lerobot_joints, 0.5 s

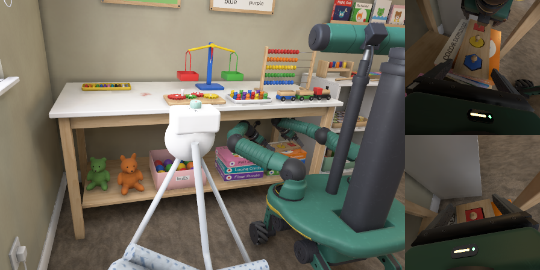R joints 6 88 86 37 48 -105 105, 693 -253 180, 14 -73 -66, -98 -18 0, 110. L joints 34 87 85 71 -45 52 123, 648 -14 179, 15 -76 -64, -98 -20 0, 110. Torso joints 29. Base. Camera -829 867 912, 89 -27 -38, -27 -96 6
{"right_j1.pos": 5.8, "right_j2.pos": 88.1, "right_j3.pos": 85.8, "right_j4.pos": 37.3, "right_j5.pos": 48.2, "right_j6.pos": -104.6, "right_j7.pos": 105.1, "right_grip.pos": 100, "left_j1.pos": 33.9, "left_j2.pos": 87.1, "left_j3.pos": 85.5, "left_j4.pos": 71.1, "left_j5.pos": -45.5, "left_j6.pos": 52.1, "left_j7.pos": 122.8, "left_grip.pos": 100, "t1.pos": 29.4, "forward.pos": 0.0, "left.pos": 0.0, "turn_left.pos": 0.0}

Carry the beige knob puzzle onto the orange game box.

{"right_j1.pos": 6.8, "right_j2.pos": 85.5, "right_j3.pos": 82.7, "right_j4.pos": 43.9, "right_j5.pos": 45.8, "right_j6.pos": -109.8, "right_j7.pos": 107.1, "right_grip.pos": 100, "left_j1.pos": 33.9, "left_j2.pos": 85.5, "left_j3.pos": 85.9, "left_j4.pos": 71.0, "left_j5.pos": -44.5, "left_j6.pos": 52.9, "left_j7.pos": 123.5, "left_grip.pos": 100, "t1.pos": 29.4, "forward.pos": 0.0, "left.pos": 0.0, "turn_left.pos": 0.0}
